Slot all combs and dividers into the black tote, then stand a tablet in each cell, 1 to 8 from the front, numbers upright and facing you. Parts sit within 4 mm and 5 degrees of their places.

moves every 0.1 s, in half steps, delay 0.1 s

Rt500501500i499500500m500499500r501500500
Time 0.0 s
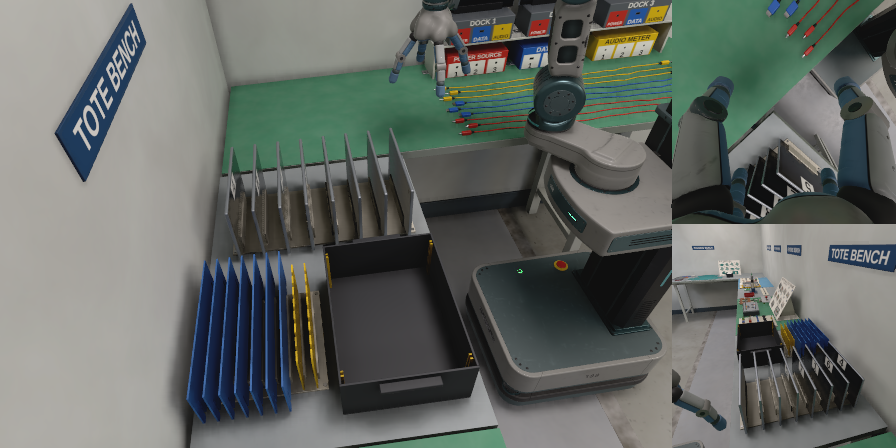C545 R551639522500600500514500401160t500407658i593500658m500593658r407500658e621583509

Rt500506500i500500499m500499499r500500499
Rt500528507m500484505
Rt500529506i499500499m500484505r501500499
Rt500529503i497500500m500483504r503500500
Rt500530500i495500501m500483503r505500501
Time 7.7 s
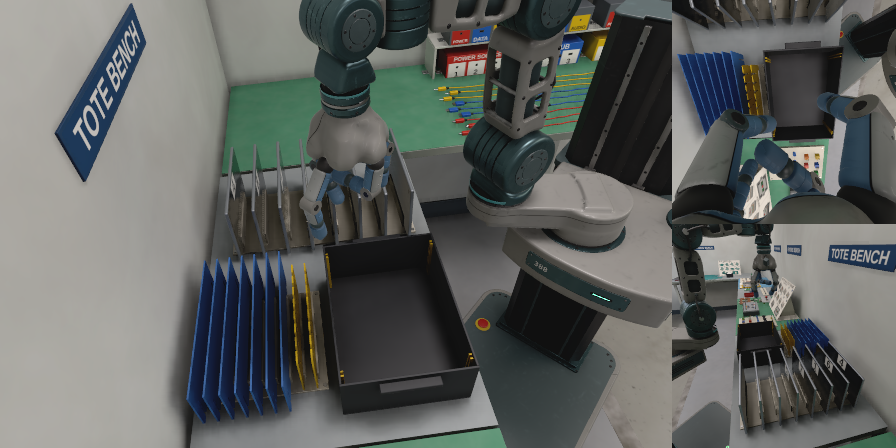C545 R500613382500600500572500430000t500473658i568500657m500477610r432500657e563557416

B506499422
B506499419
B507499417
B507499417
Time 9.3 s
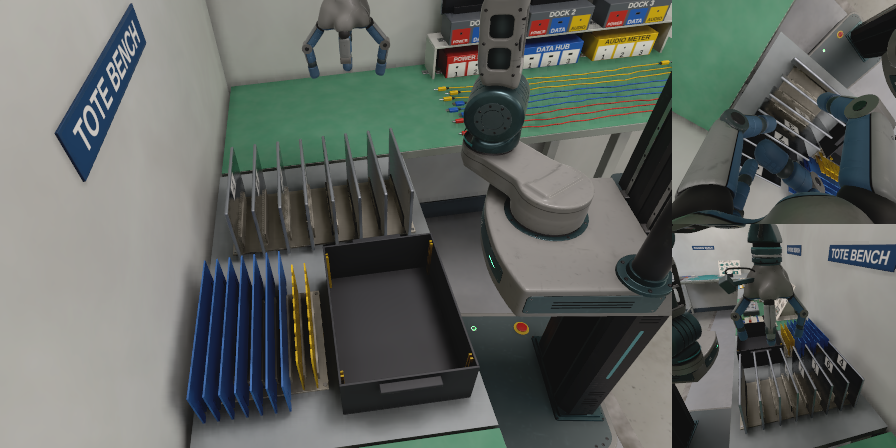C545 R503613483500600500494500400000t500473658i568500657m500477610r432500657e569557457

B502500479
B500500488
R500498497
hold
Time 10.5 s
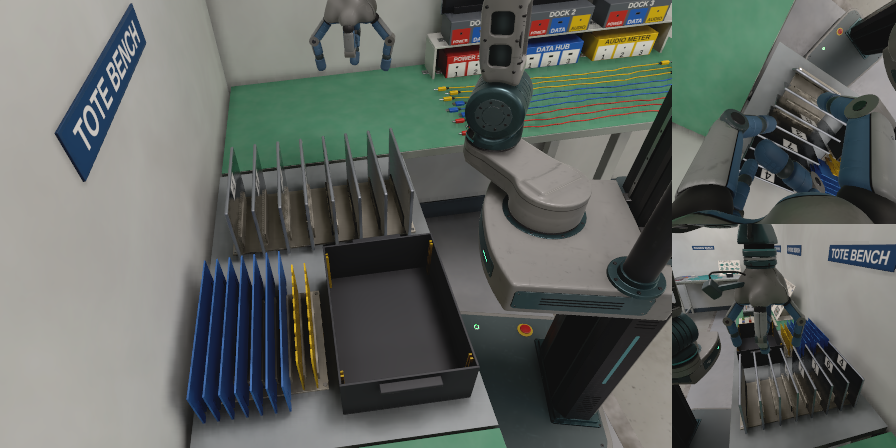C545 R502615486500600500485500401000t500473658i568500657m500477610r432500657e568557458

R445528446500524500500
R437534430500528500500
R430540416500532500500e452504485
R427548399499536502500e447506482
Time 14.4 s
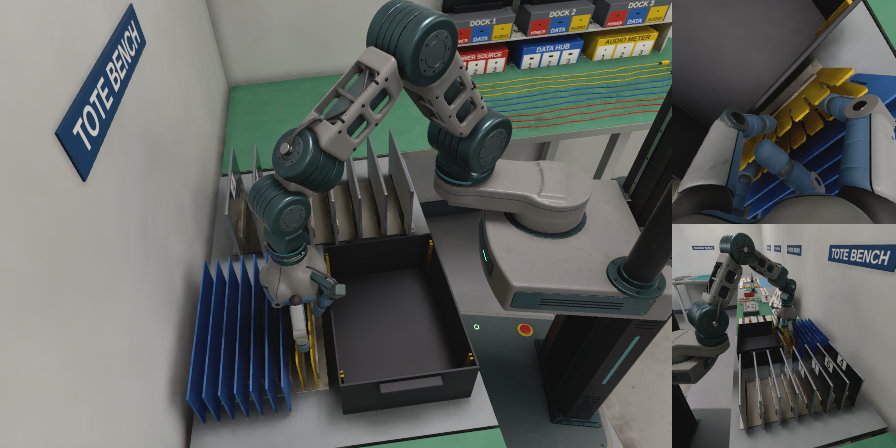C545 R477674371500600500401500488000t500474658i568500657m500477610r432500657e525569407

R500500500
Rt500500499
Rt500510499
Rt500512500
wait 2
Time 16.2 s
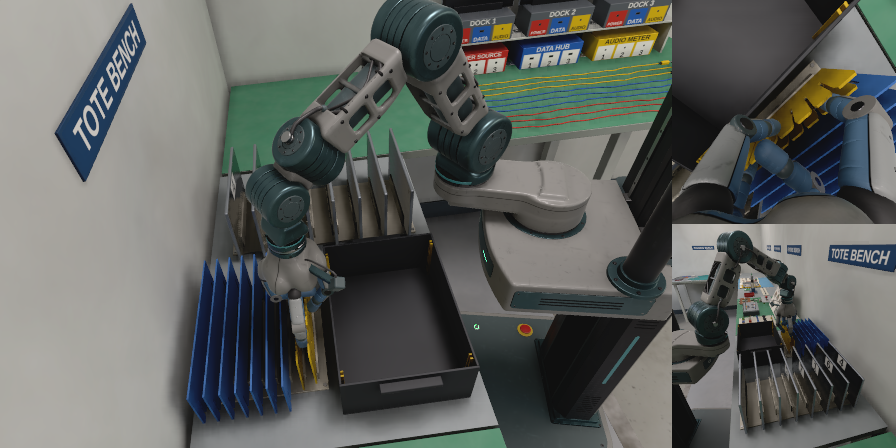C545 R477666371499600500401499488000t500481659i569500658m500477610r431500658e528566409

R518410503i499500499r500500499
R523406506i500500498r500500498
R526424511501506498500i502500497r499500497
R524450517500514497500i501500497
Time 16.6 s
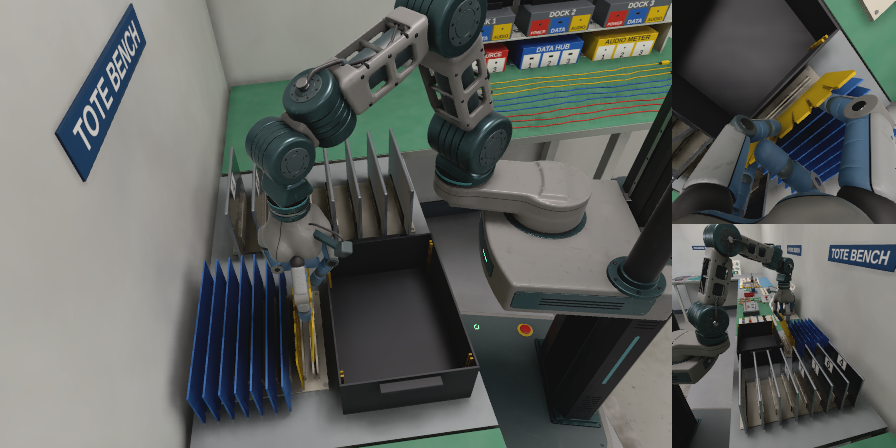C545 R481647372499600499401499489000t500482659i569500657m500477610r432500657e537561414

R522474521500524497500i501500499
R524488525500534497500r500500501
R525496527500538497500
R525500530500540497500
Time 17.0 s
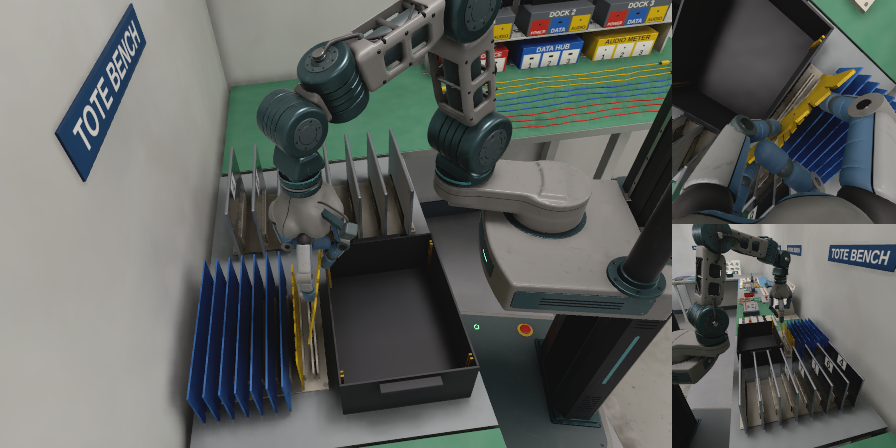C545 R486644377500600499401501512000t500482659i569500656m500477610r431500656e542559419

R527500531498540499500
R527500531498538499500
R528500530498538496500
R527502531498538496500e524498532
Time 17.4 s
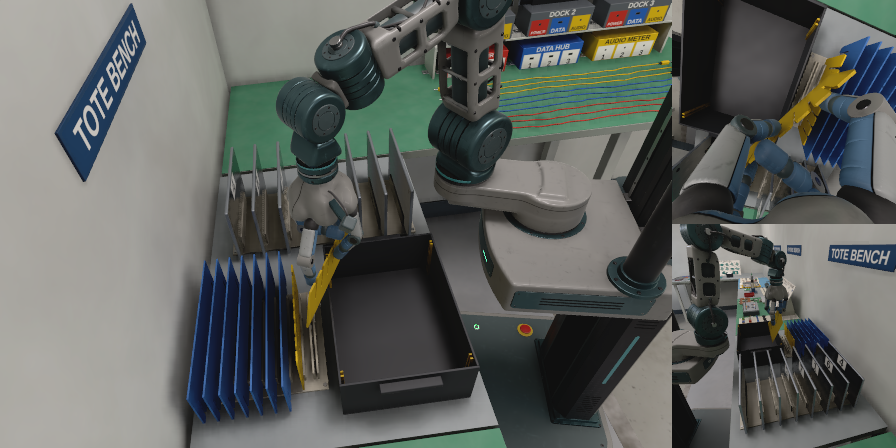C545 R492644384501600497408502540000t500482659i569500656m500477610r431500657e548557425

R527502531500538497500e526498533
R528500532500538497500
R527500531500538497500
R527500531498538499500
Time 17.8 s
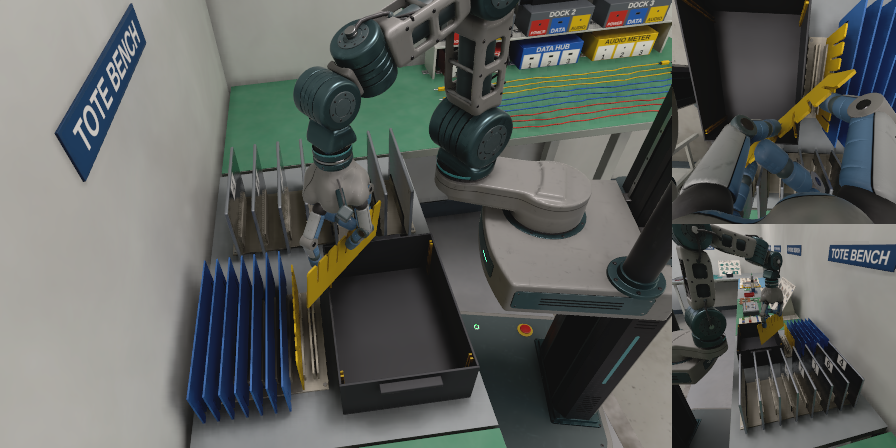C545 R498644390502600496423504564000t500482659i569500656m500477610r431500657e554557431

R528500532498538499500
R528500532500538497500
R527502531498538496500
R525502530498538496500
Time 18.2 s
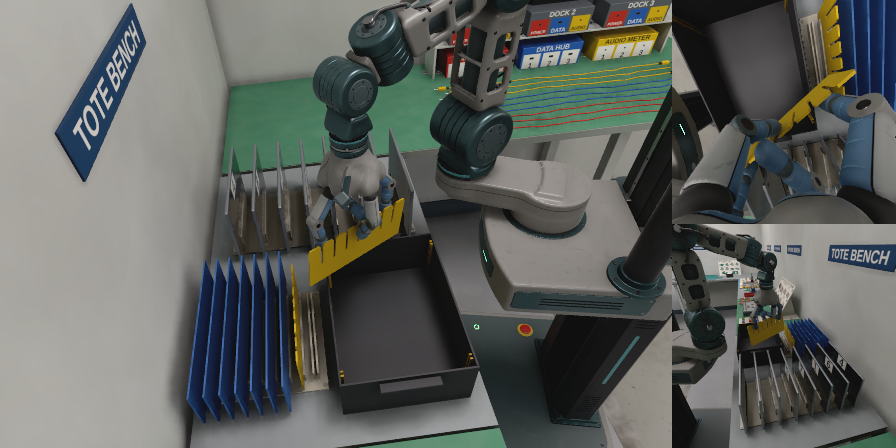C545 R504644397502600494444506583000t500482659i569500656m500477610r431500657e561557437

R527500531500540497500
R530500531500538497500
R528502530498538499500
R525502530498538499500
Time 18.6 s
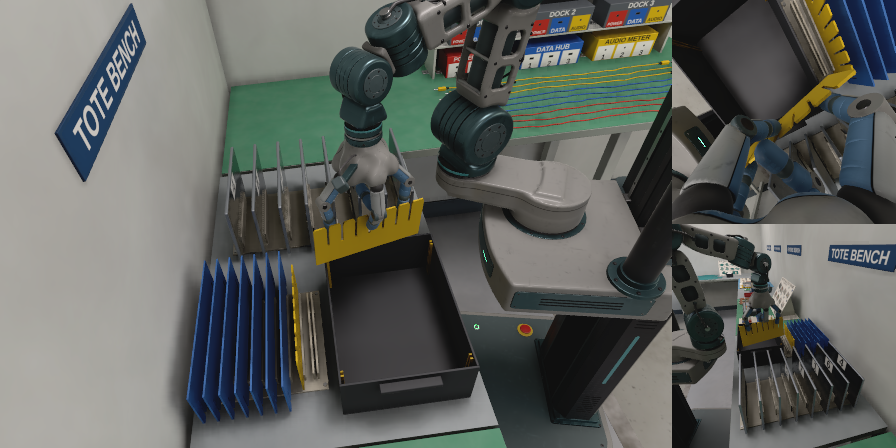C545 R510645404501600493470507595000t500482659i569500656m500477610r431500657e569558442

R521508525500532497500
R516514519500522497500
R507510510
R504504505500504500500
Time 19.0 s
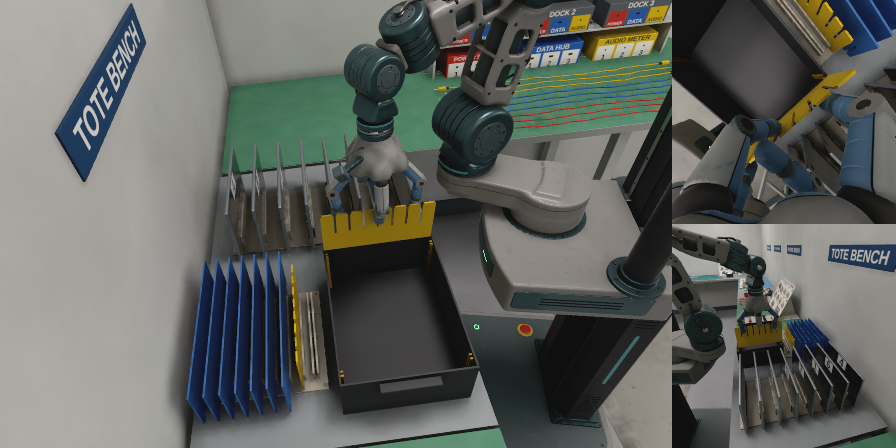C545 R513647408501600492487508599000t500482659i569500656m500477610r431500657e574559444

R500500500
hold
hold
hold
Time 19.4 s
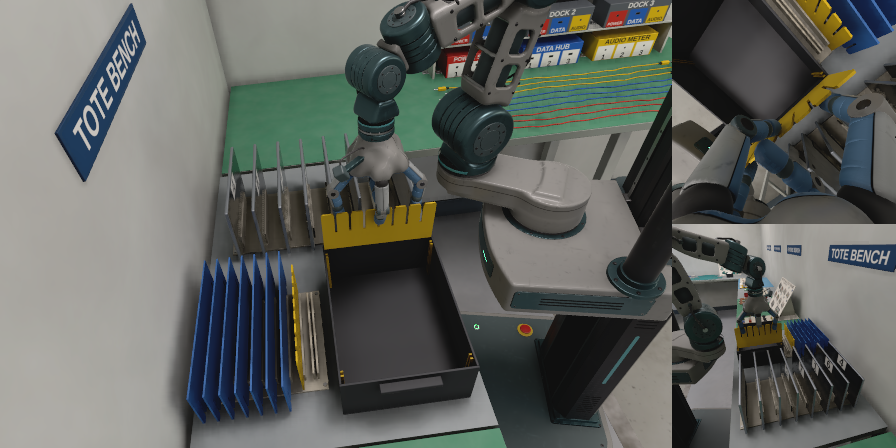C545 R513647408501600492488508599000t500482659i569500656m500477610r431500657e574559444

R503508502492500501500
R507514505482502504500e513498519
R507512505e509498521
R505508503494502498500e497498510
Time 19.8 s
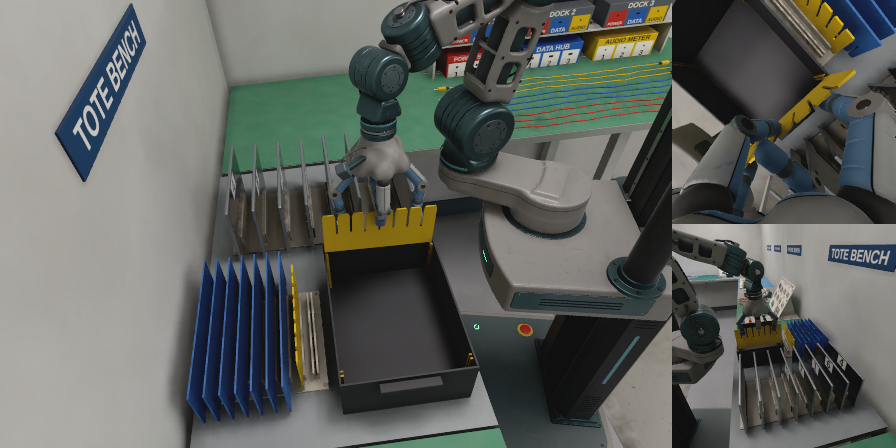C545 R514649408498599484489515598000t500482659i569500656m500477610r431500657e575558446

R500508497499500494500e485496497
R494508498500498493500
R494506501501496496500
R497504500501494498500
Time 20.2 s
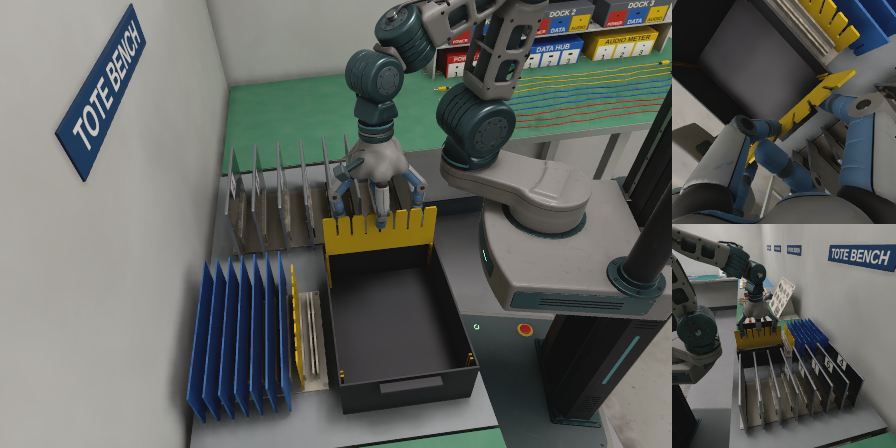C545 R513650408502599484488516598000t500482659i569500656m500477610r431500657e572557445

R500502500500494500500
R500504500
R500504500500500500500i497500503r500500501
R500506500500502500500i494500503
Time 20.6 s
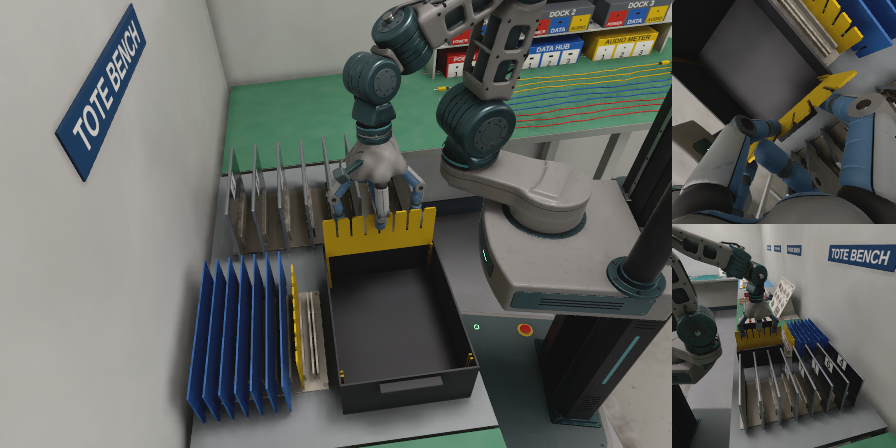C545 R513651408503599484486516598000t500482659i569500656m500477610r431500657e571557445

R500504500500502500500i494500503
R500502500i495500502r501500500
R500500500
Ri499500500r502500499
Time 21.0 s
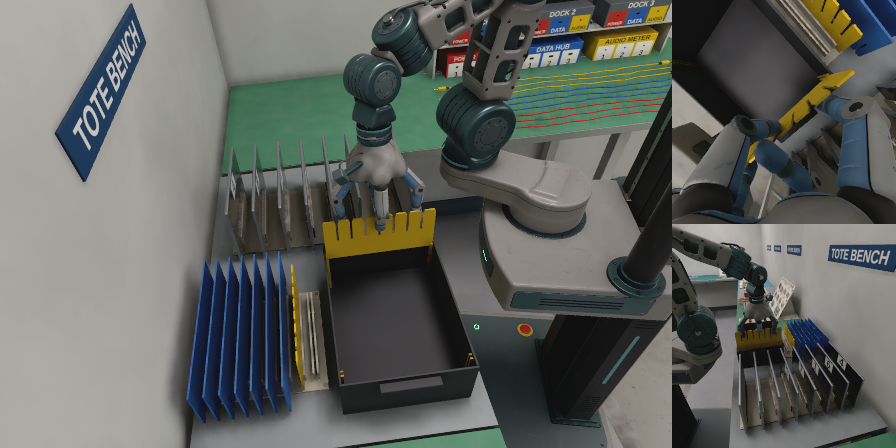C545 R513652408502599484487516598000t500481659i566500659m500477610r431500658e571557445

R500502500
R500516500
R499534502e478496507
R499554502e463494508
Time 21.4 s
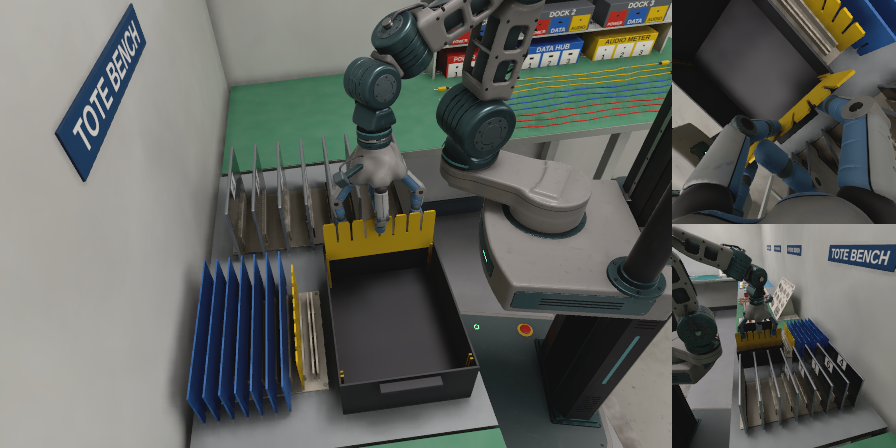C545 R513655408503599484487516598000t500482659i567500659m500477610r432500657e569557445

R500568503e453496501
R500574500499500502500e449500493
R501570498i502500498r500500501e449504489
R502554501i504500497e461506489
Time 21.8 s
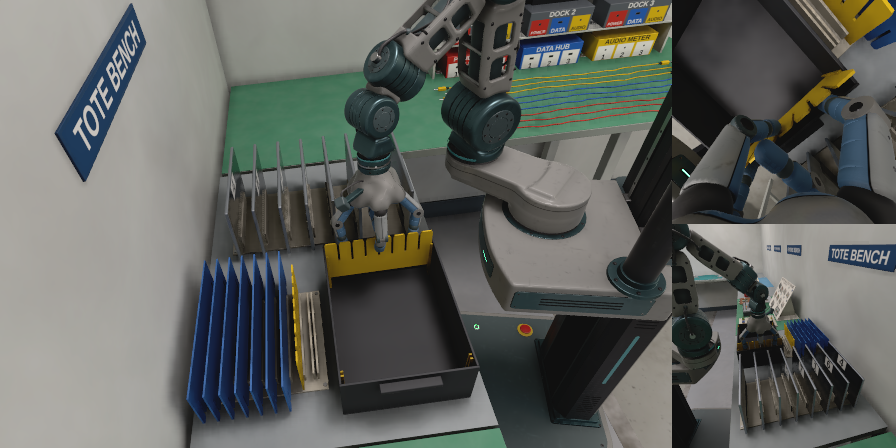C545 R513670408502599484488516598000t500482659i567500658m500477610r432500657e558557444

R500534500i505500496r500500502e476506493
R499516502i506500497
Ri507500499r500500502
Ri506500501
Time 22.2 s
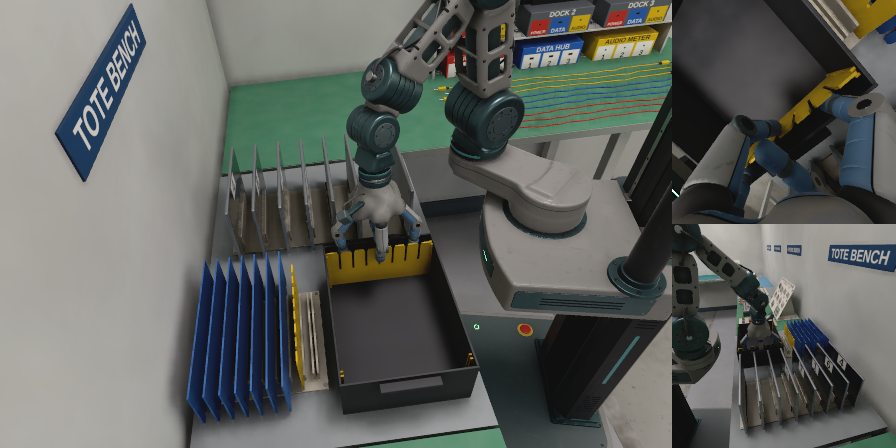C545 R514674408503599484488516598000t500482659i568500655m500477610r432500658e554558443

R499506504499500502500
hold
R498508503503500502500
R499506502508500503500
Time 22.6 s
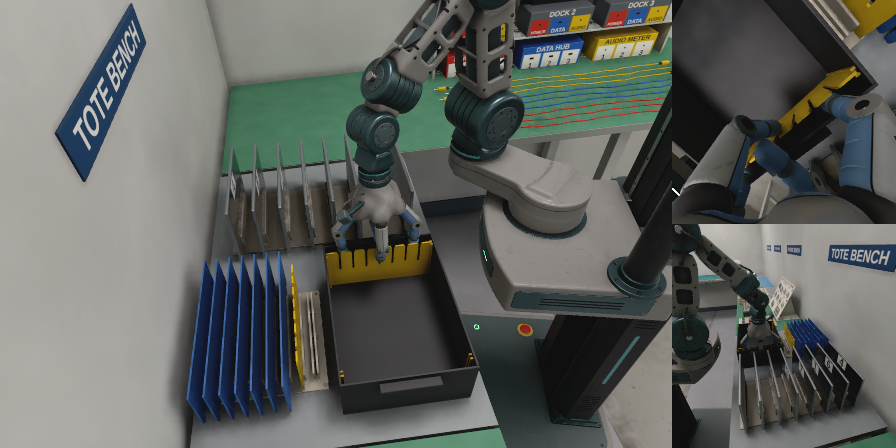C545 R514674408503599485488515598000t500482659i569500656m500477610r432500659e555558442

R499508502510500503500
R499508502508500503500
hold
R498504503502500501500
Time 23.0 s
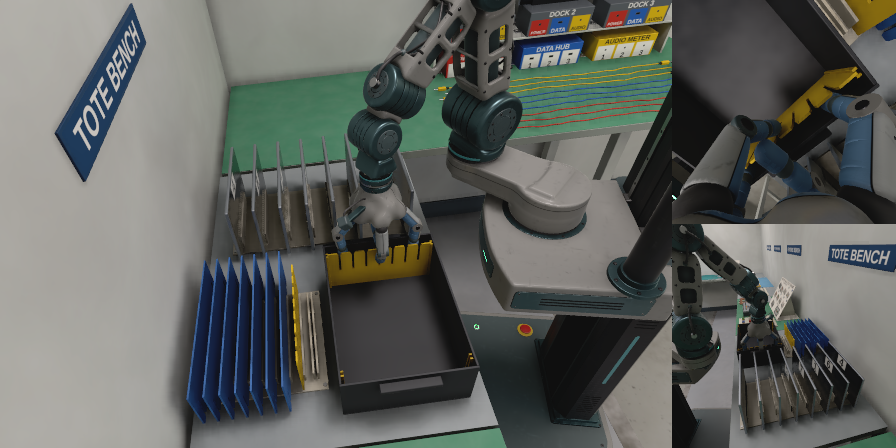C545 R513675408501600491488509599000t500482659i570500657m500477610r431500659e554558441

hold
R499504502
Rt500490500i497500502r498500498
Rt500491498r495500497
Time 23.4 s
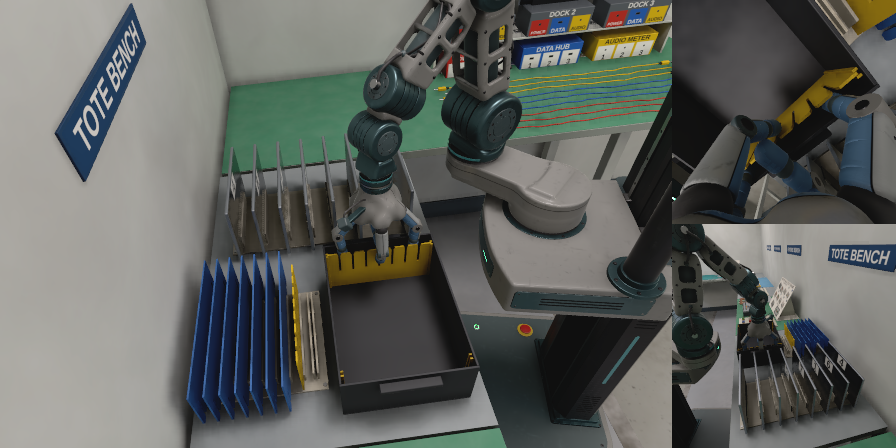C545 R513675408501600492488508599000t500481659i570500657m500477610r431500659e554558440

Rt500491498i495500503r495500497
R500502503t500489499i495500502r495500497
Rt500486501i497500501r498500498
Rt500489501i498500499r501500498
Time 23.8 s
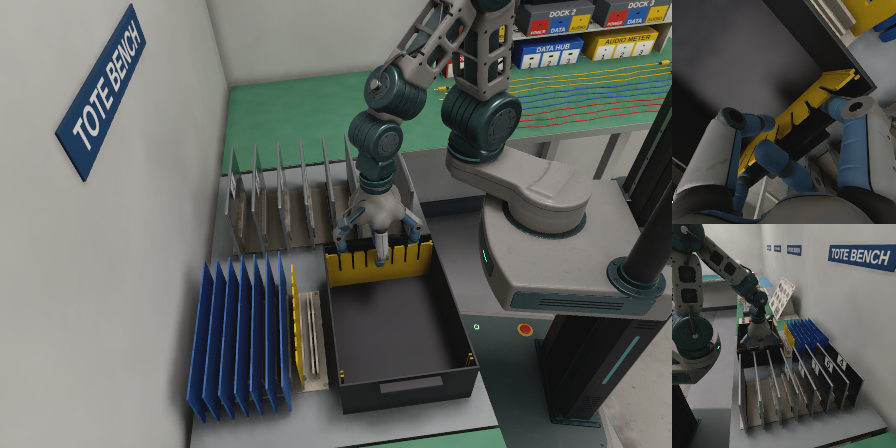C545 R513675408500600492488508599000t500466658i567500659m500477610r429500656e554558440

Ri500500498r503500501
hold
hold
hold
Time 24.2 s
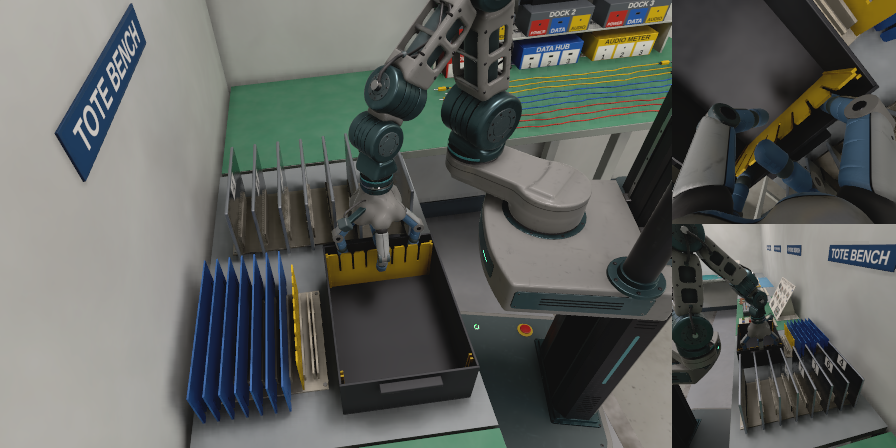C545 R513675408501600492488508599000t500460658i568500657m500477610r431500657e554558440

R500500503504500501500e500504503
R499498504509500501500e500504500
R501492506507500500500
R499486504
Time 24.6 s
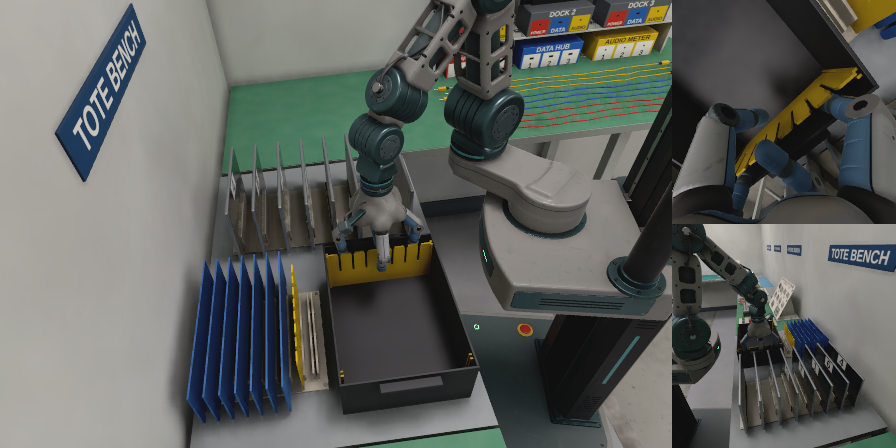C545 R513675408501600496488504599000t500460658i568500657m500477610r432500657e554558440

R499474504i501500501r500500501
R499466504
R500460503i503500501r500500501
R499456502500498500500r500500501
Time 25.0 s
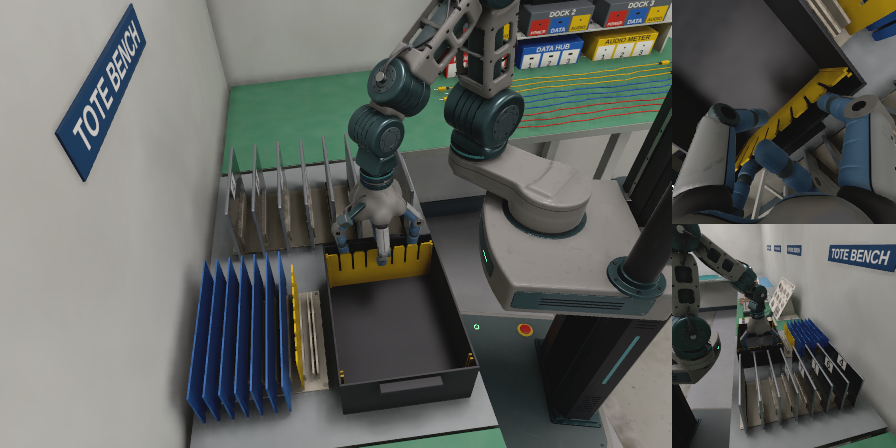C545 R513669408501600496488504599000t500460658i569500658m500477610r432500658e558557443

R492462494500492500500i502500500
R484476484500486500500t500501500i499500500
R475488477502476501500t500502500r500500499
R470494474502466501500
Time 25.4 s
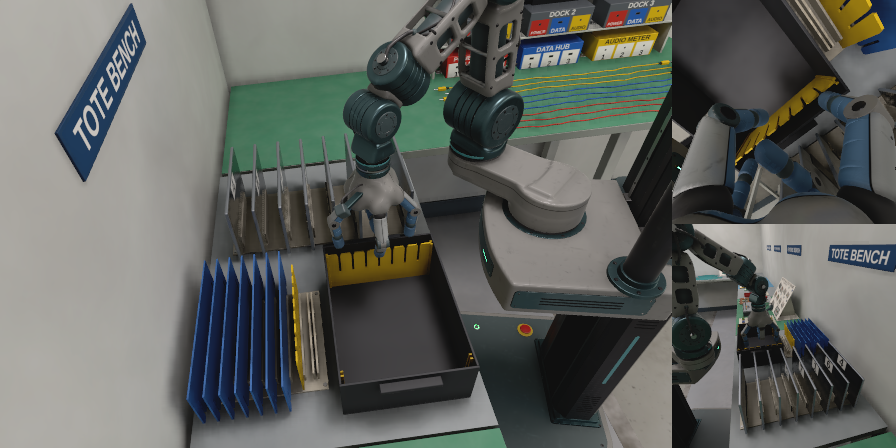C545 R510663406500600497477503597000t500461658i569500658m500477610r432500658e558557443

R466496468500462500500t500502499
R466498468500464500500
R466498468502464501500
R465498470502464501500
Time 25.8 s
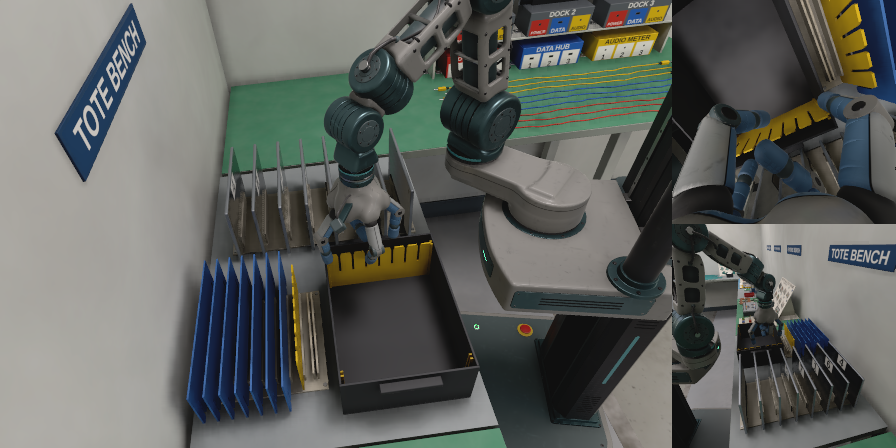C545 R503662399501600498452503588000t500463657i569500658m500477610r432500657e551558437

R464498467499462502500
R465498470499464502500
R466496468500464503500
R466496468502464501500
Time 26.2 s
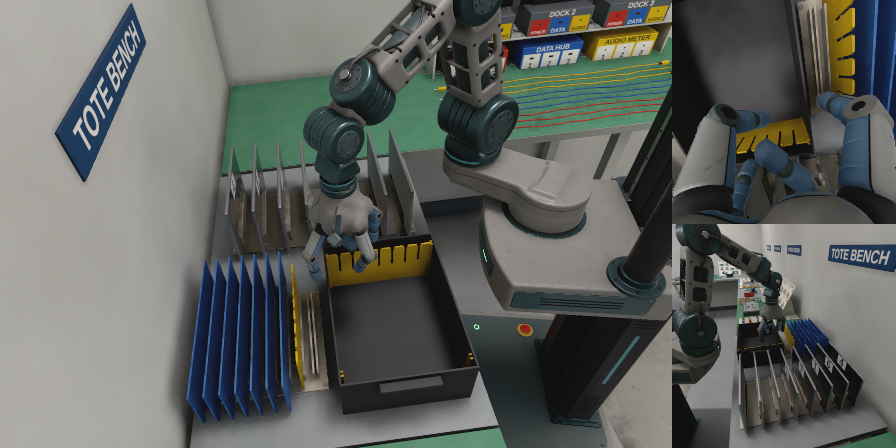C545 R496662393501600498430502571000t500463657i569500658m500477610r432500657e545560431

R466498468500462500500
R465498470499464502500
R465498470500464503500
R466496468502464501500
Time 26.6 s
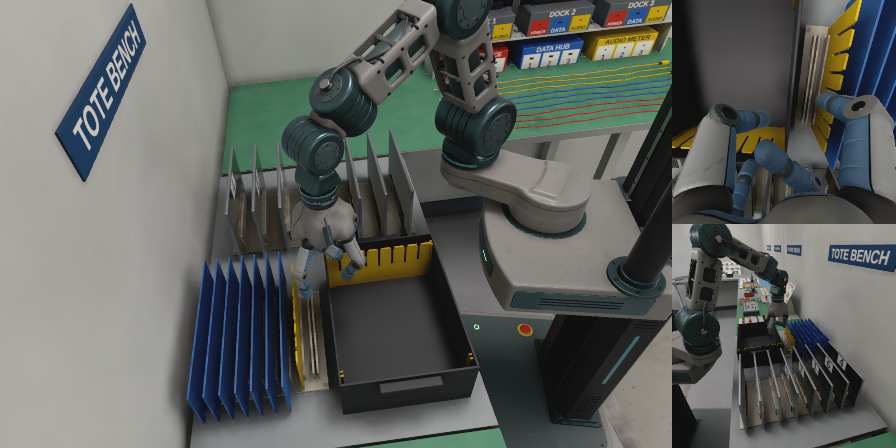C545 R488661386501600499413502550000t500463657i569500658m500477610r432500657e539562425

R464496467500464500500
R465498470499464502500
R465498470500464503500
R466498468500462503500
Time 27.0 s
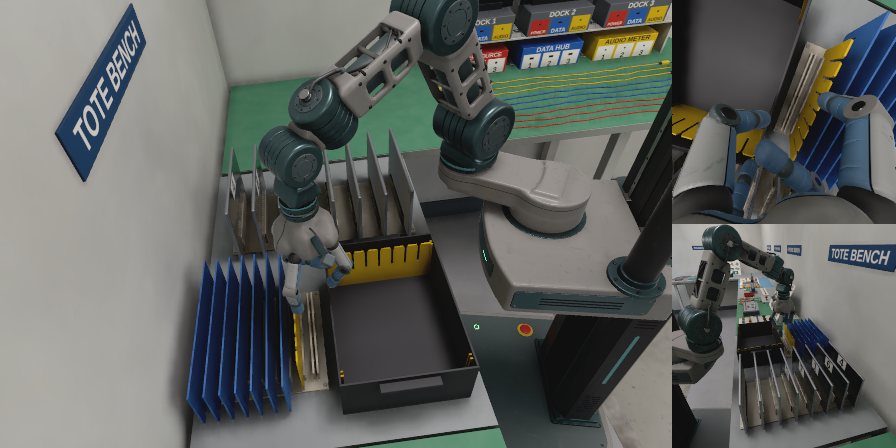C545 R481661379501600499403501525000t500463657i569500658m500477610r432500657e533565419

R466498468502462501500
R468498470500464500500
R470504474499464502500
R475512477499466502500
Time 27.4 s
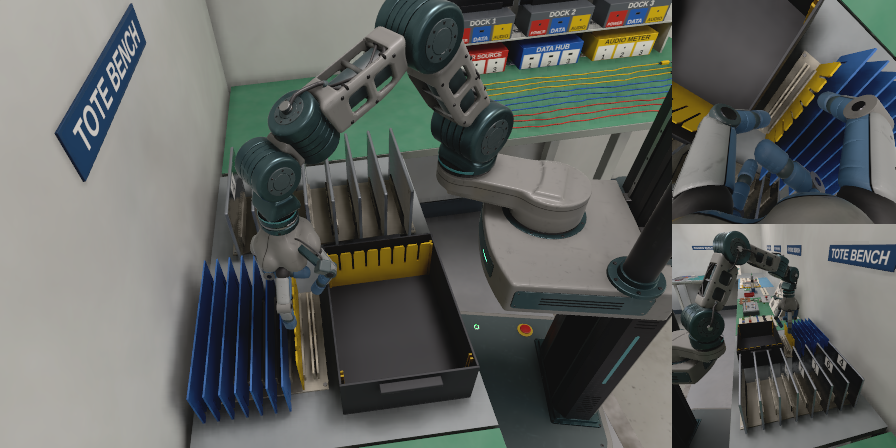C545 R474661373501600500400501497000t500463657i569500658m500477610r432500657e527569413

R480522483500478503500
R486532488e485524490
R495540494500500500500e486522492
R500542500
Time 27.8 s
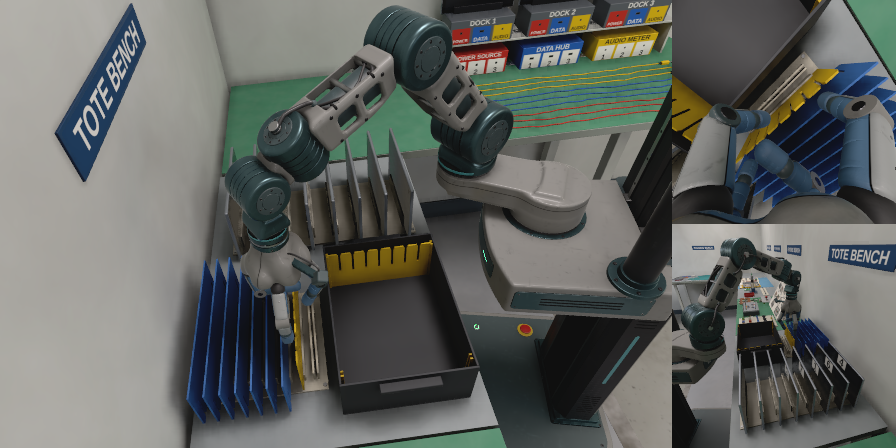C545 R471667370500600500401500487000t500463657i569500658m500477610r432500657e523573410

R500542500
R500536500
R500522503
hold
